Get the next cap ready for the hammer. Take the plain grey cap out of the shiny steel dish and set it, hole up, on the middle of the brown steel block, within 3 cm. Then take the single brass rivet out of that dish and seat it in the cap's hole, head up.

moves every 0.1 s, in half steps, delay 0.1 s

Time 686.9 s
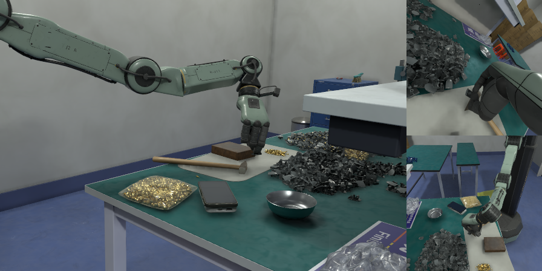C513 R540578549492600499512500401000t522547628i525566631m508553578r486551569e457525547

R484492548499490501500
R483496552497480503500
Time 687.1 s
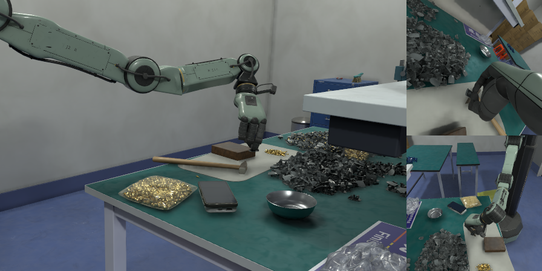C513 R538577555491600498515500401000t522547628i525566631m508553578r486551569e456525550

R482498556499470504500
R481500561499466504500
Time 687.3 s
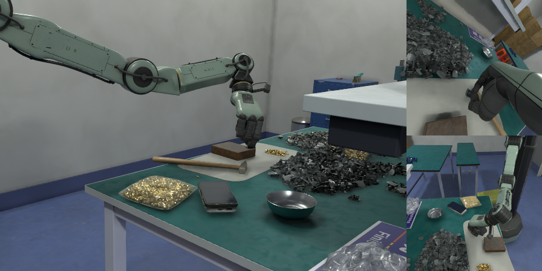C513 R536577561490599496527499404000t522547628i525566631m508553578r486551569e453528553

R479500559497468506500
R479500559497468506500
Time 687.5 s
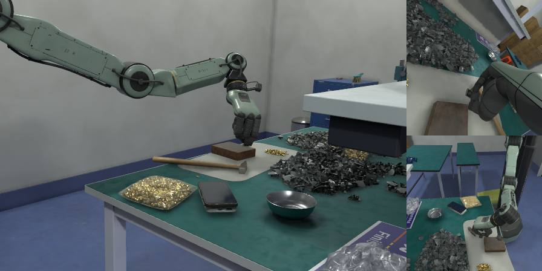C513 R534577568488599494538499408000t522547628i525566631m508553578r486551569e450530556

R480502558499468504500
R484504553499470504500
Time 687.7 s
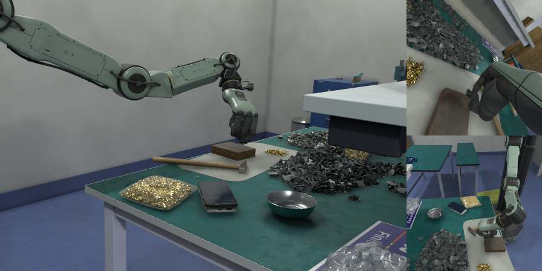C513 R531577574487599492550499413000t522547628i525566631m508553578r486551569e447532558

R487506545499474504500
R488508535500484503500
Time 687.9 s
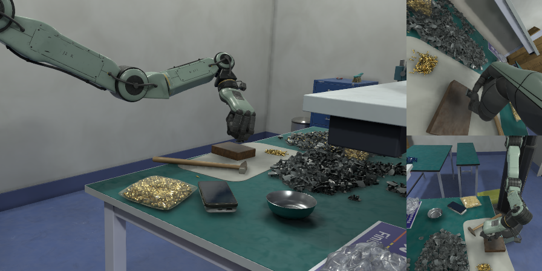C513 R530577579487599490559499419000t522547628i525566631m508553578r486551569e445533561

R492508527
R493510523
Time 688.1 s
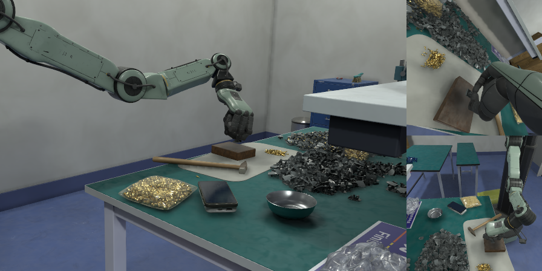C513 R529578582487599489561500420000t522547628i525566631m508553578r486551569e445533562

R494510519
R496506510
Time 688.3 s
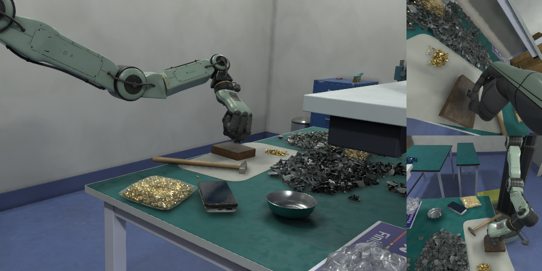C513 R528580585487599489561500420000t522547628i525566631m508553578r486551569e444532563

hold
hold
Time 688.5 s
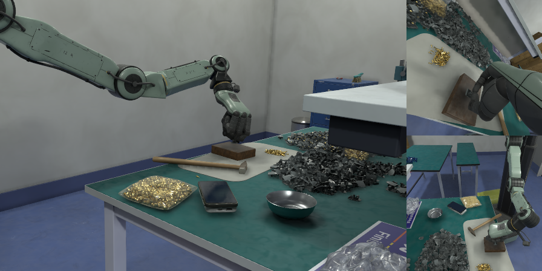C513 R528580585487599490560500420000t522547628i525566631m508553578r486551569e444532563

R499506499
R499512499
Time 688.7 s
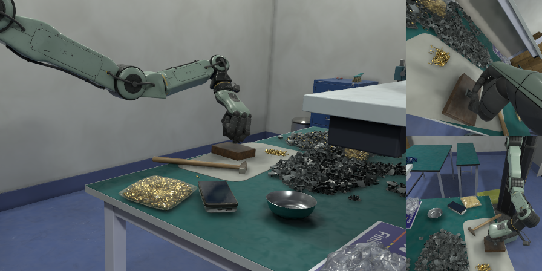C513 R528580585487599490560500420000t522547628i525566631m508553578r486551569e444533563

R499512499
R500510497t501503499
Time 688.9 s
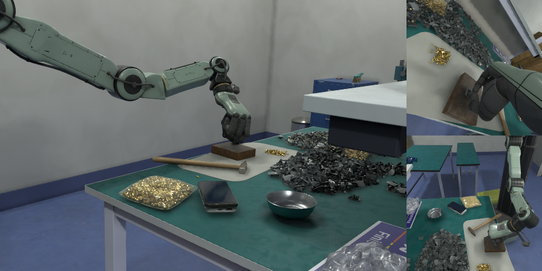C513 R528582585487599490560500420000t522547628i525566631m508553578r486551569e444533563

Rt500501500i500499500
R500502500t500499500i500501500
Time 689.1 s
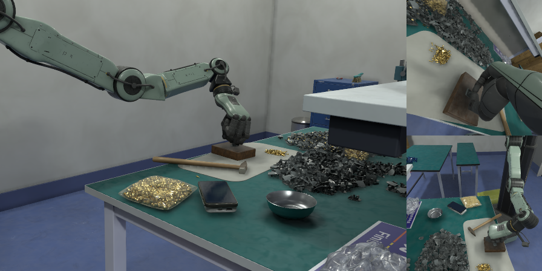C513 R528582585487599490560500420000t522547629i525566631m508553578r486551569e444533563

hold
Rt500498500i500502500
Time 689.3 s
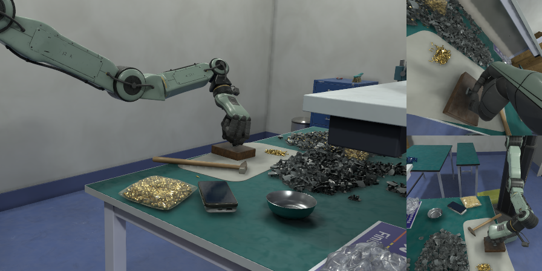C513 R528583585487599490560500420000t522546628i525566631m508553578r486551569e444533563

Rt500497500i500503500m500500502r500499502
Rt500497500i499504500m500499506r500498506
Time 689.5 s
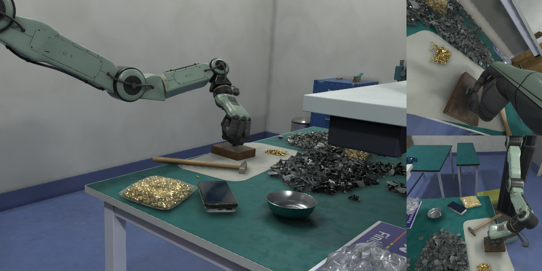C513 R528583585487599490560500420000t522545629i525568631m508553578r486550570e444533563

Rm500499508r500499507
Rm500500507r500499507
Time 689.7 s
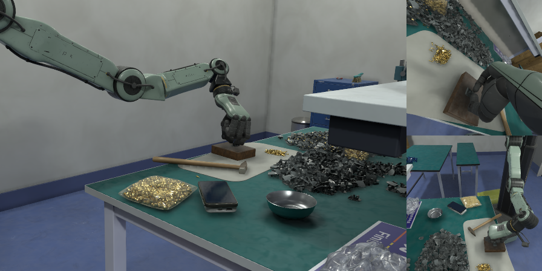C513 R528583585487599490560500420000t522543629i524570631m508552584r486549574e444533563

Rm500500503
Rm499500503r500500503
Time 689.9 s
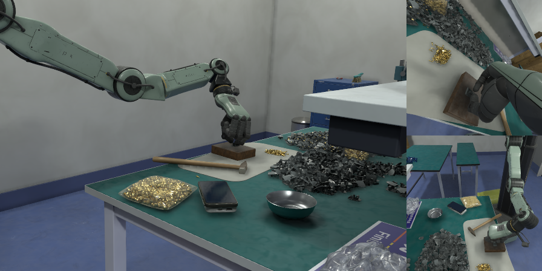C513 R528583585487599490560500420000t522543628i524571631m508552587r486548578e444533563

hold
Rm500500502
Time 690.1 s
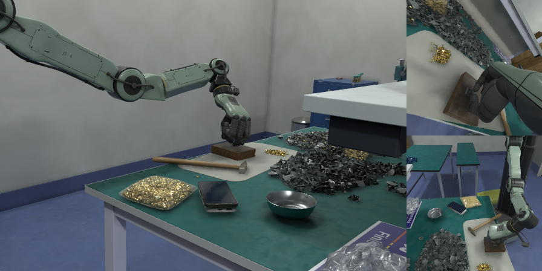C513 R528583585487599490560500420000t522543628i524571631m508552588r486549579e444533563

R500496500t500502500i500498500
R500484497i500498499
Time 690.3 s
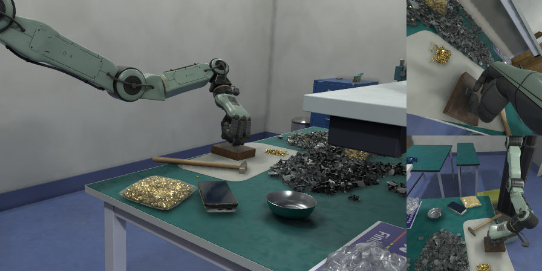C513 R528582585487599490560500420000t522543628i524571631m508552589r486549579e444533563

R501472493499500501500t501503499i501496498m500500497r500500497
R504464477t500499500i500499500m500500501r500499500
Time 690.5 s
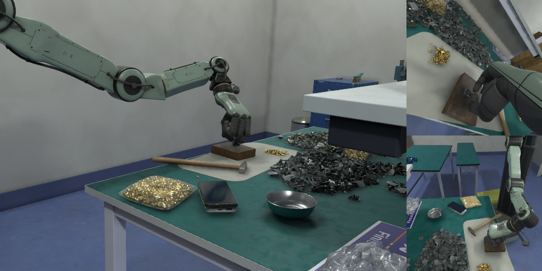C513 R528579584486598489560500420000t522545628i524569630m508552588r486549579e444533563

R508460456497500503500t500501499i500498499m499500500r501500500
R512470430495502503500t500500501i500500501m500500502r500500502
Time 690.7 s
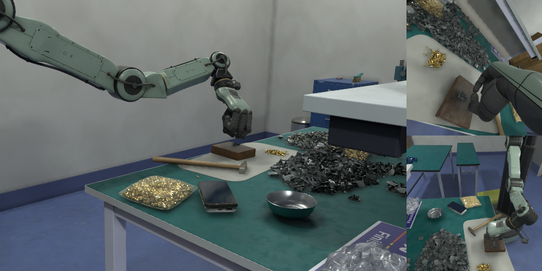C513 R529575579485598489560500420000t522544628i525568630m508552589r486548579e445534561

R516480410493502505500t500501500i500499500
R516492401492502506500t500503499i500497499m500500497r500500497
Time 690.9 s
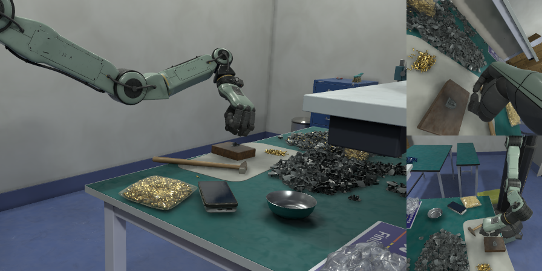C513 R530573570484598486560499420000t522545628i525568630m508552589r486549579e446536556

R517498400492502506500t500500501i500500501m500501501r500500501
R517500400492502506500t500499501i500501501r500500501
